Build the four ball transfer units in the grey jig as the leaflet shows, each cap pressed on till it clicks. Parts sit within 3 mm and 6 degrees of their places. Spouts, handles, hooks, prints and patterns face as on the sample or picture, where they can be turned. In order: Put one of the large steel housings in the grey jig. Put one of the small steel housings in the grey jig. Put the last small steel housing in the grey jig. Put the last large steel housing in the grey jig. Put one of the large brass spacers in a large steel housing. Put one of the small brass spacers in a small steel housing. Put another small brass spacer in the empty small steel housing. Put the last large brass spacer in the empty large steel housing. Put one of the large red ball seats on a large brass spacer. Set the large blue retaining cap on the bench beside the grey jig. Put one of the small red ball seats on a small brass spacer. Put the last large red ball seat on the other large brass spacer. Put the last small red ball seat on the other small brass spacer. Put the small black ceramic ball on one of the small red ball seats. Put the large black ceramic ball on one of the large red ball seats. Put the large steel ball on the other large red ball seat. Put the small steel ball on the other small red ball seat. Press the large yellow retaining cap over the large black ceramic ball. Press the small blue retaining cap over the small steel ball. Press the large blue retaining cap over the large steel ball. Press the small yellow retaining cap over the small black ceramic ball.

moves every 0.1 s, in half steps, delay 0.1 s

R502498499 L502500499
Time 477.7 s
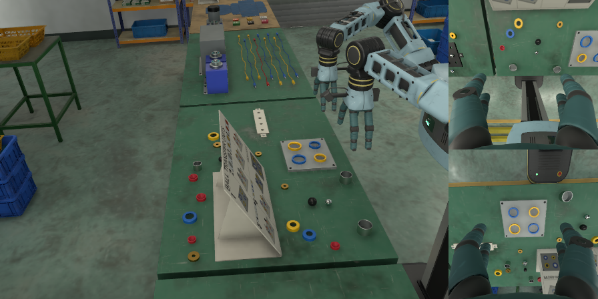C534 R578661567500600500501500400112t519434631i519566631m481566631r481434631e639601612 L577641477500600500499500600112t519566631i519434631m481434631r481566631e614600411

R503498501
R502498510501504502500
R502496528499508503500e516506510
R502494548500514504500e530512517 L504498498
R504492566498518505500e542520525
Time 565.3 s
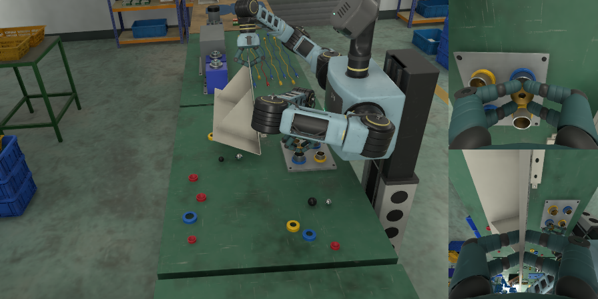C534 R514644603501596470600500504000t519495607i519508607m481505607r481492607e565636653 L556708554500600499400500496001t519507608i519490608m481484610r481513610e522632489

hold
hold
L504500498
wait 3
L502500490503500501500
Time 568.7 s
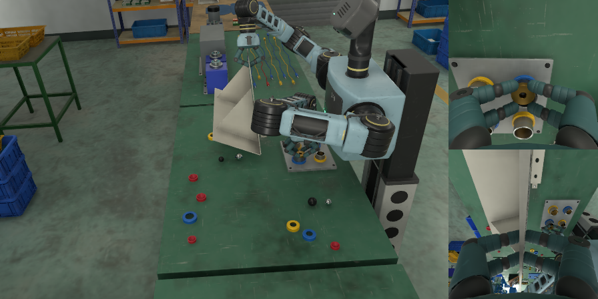C534 R514644603501595470600500504000t519495607i519508607m481505607r481492607e566636653 L557712552500600500400500496009t519512609i519487609m481486609r481513609e522633488

L502496499i500505500r500501500
L502494499i500506499
L500490509i500506500
L498488516i500506499
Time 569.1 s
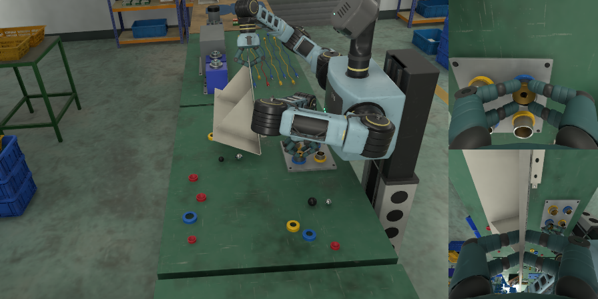C534 R514644603501595470600500504000t519495607i519508607m481505607r481492607e566636653 L557711552500600500400500496007t519513609i519490610m481486609r481515610e522633488

L498490516t500497498i500504496m500504497r500495496
Lt500494496i500507492m500509494r500490493
Lt500493495i500509490m500511492r500487491
Lm500508495
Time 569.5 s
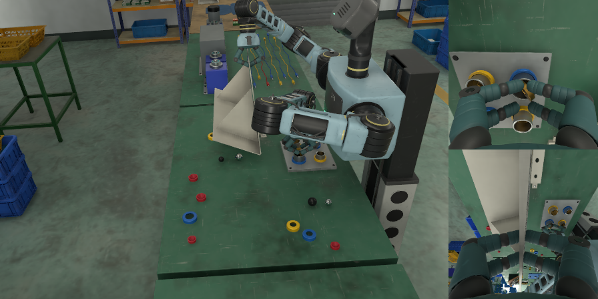C534 R514644603501595470600500504000t519495607i519508607m481505607r481492607e566636653 L556710554500600499400500496002t519511607i519493609m481489607r481514609e522633490

Lt500497498m500504498
L504498498m500501501r500490493
Lt500500501
hold
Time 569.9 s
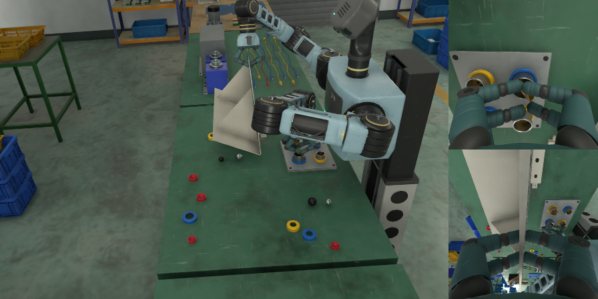C534 R514644603501595470600500504000t519495607i519508607m481505607r481492607e566636653 L556710554500600500400500496000t519506604i519492609m481496603r481513609e522633490

Rm500483478
hold
L501494497
L501488497i500510492
L501480497t500503501i500505494m500496502r500494495
L501478497t500510503i500495498m500489504r500502499
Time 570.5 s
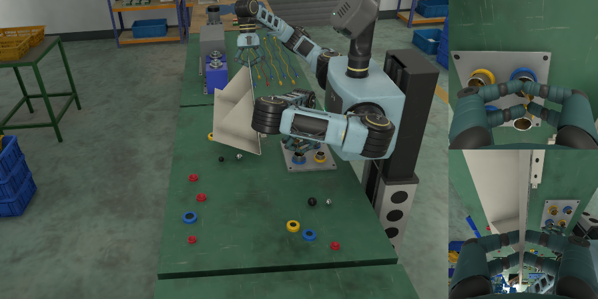C534 R514644603501595470600500504000t519495607i519508607m481505607r481492607e566636653 L556709554500600500400500496000t519506605i519492609m481496603r481513609e522632490

L502484499502494499500t500514504i500488500m500484506r500507501
L498490501502486499500i500487501m500486504r500509501
L497496503500476500500i500491501r500507501
L494498505500468500500
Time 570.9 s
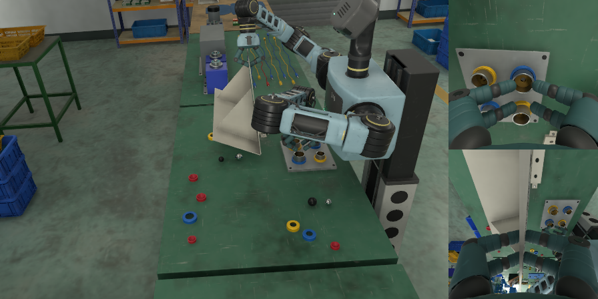C534 R514644603501595470600500504000t519495607i519508607m481505607r481492607e566636653 L556706555500600500400500492022t519520609i519482609m481481609r481519609e522631489

L494498505501462502500
L494498505501460502500
L494498505501460502500
L494500505500460500500
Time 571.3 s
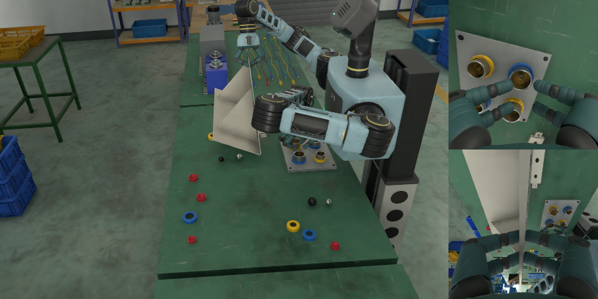C534 R514644603501595470600500504000t519495607i519508607m481505607r481492607e566636653 L555706556500600500404500471025t519521609i519479609m481479609r481521609e522631489

L494500505500460500500
L494498505500462500500
L494498505502466499500
L495498504502474499500
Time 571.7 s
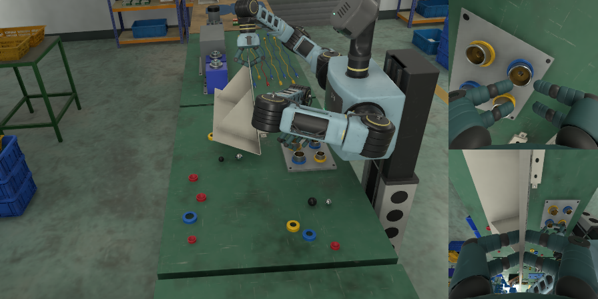C534 R514644603501595470600500504000t519495607i519508607m481505607r481492607e566636653 L553706557500600500413500450025t519521609i519479609m481479609r481521609e523631490

L498500501500484500500
hold
hold
L502498499
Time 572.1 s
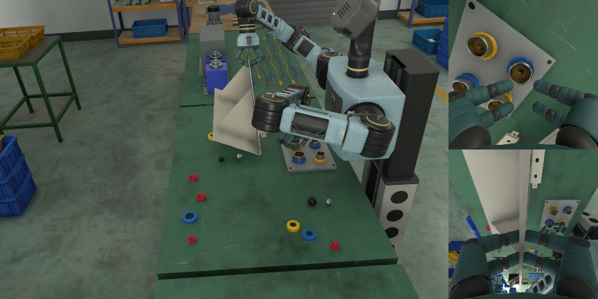C534 R514644603501595470600500504000t519495607i519508607m481505607r481492607e566636653 L553706558500600500418500442025t519521609i519479609m481479609r481521609e523631490

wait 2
L501500487503502501500t500508504i500492504m500492504r500507504
L499500474503504501500
L494500452502508499500m500494503
L486500434500510500500
